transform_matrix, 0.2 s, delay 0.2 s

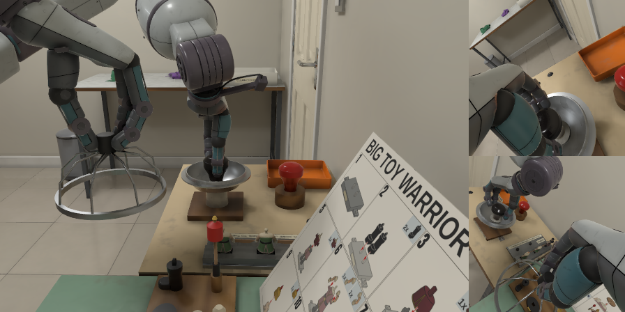R 522 78 270, 1 0 -100, 76 65 1, 14, tips 21 40 153, 29 75 155, 6 73 155. L 575 405 117, 0 -2 -100, 32 -95 1, 61, tips 21 -16 154, 30 -98 155, 6 -97 155. Camera 803 -352 416, -23 91 -34, 97 24 -1
right matrix: -0.646 0.763 0.005 0.522 0.763 0.646 0.003 0.078 -0.001 0.006 -1.000 0.270; gripper: 0.014; thumb: 0.021 0.040 0.153; index: 0.029 0.075 0.155; middle: 0.006 0.073 0.155
left matrix: 0.948 0.317 -0.004 0.575 0.317 -0.948 -0.016 0.405 -0.009 0.014 -1.000 0.117; gripper: 0.061; thumb: 0.021 -0.016 0.154; index: 0.030 -0.098 0.155; middle: 0.006 -0.097 0.155

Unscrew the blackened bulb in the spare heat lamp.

right gripper: 0.000; thumb: 0.022 0.053 0.149; index: 0.029 0.064 0.152; middle: 0.006 0.069 0.153
left matrix: 0.999 -0.030 -0.012 0.576 -0.030 -0.999 -0.013 0.404 -0.011 0.013 -1.000 0.117; gripper: 0.060; thumb: 0.022 -0.017 0.154; index: 0.030 -0.099 0.155; middle: 0.006 -0.098 0.155
